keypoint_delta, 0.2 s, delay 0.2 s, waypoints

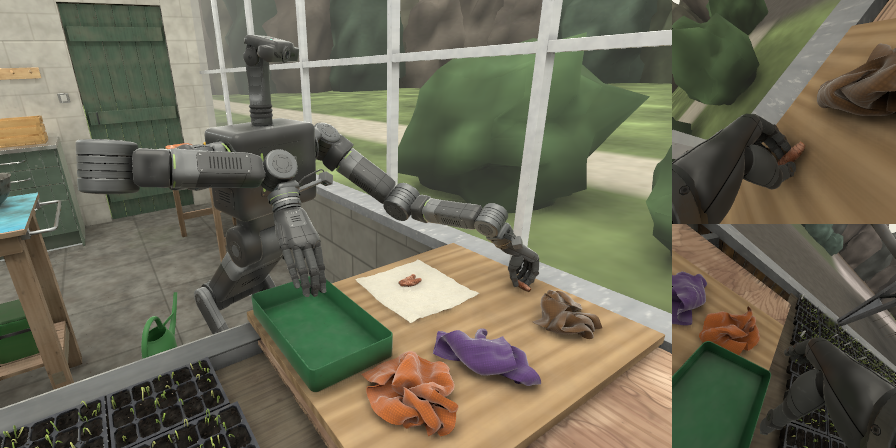R -72 384 717, 0 100 0, 42 0 -91, 96, tips 15 -12 123, 21 106 124, 4 106 125, -13 107 122, -28 104 102. L 510 591 1014, 0 100 -1, -99 0 -15, 13, tips 15 -32 124, 20 -63 125, 4 -58 125, -13 -55 121, -27 -58 110. Base. Camera 1379, -1 36 93, 100 4 0

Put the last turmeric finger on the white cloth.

R499500500 L498486500512500502487500497t500491497i500505499m500505498r500501500l500499500 B500500500
